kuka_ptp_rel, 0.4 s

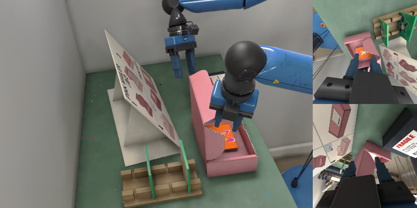R joints 7 36 53 28 -95 47, 623 -175 173, -5 48 -88, -80 -54 -25, 53. L joints 0 23 90 17 -109 72, 574 155 240, 5 -27 -96, 91 -39 16, 32. Torso joints 821. Base. Camera 750 745 815, -1 -77 -64, -99 10 -10

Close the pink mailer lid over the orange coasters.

R: PTP_REL {A1 0.06, A2 -0.02, A3 0.03, A4 0.03, A5 -0.03, A6 -0.06}
L: PTP_REL {A1 6.08, A2 7.89, A3 -24.03, A4 8.90, A5 9.09, A6 -18.08}
L: GRIP(52.8)
